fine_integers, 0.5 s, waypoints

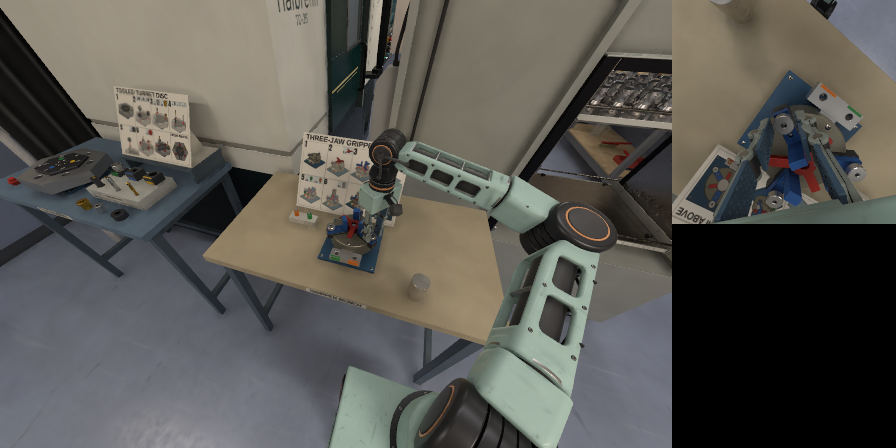R 467 186 135, 0 0 -100, -78 63 0, 32. Base. Head 17 47. Camera -4 159 659, 66 20 -73, 30 -95 0
46726,18584,13505,13584,-28327,15,3246,0,0,0,3021,8144

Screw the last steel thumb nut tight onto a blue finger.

46743,18621,13287,10444,-29630,48,47,2,-4,1,3027,8144
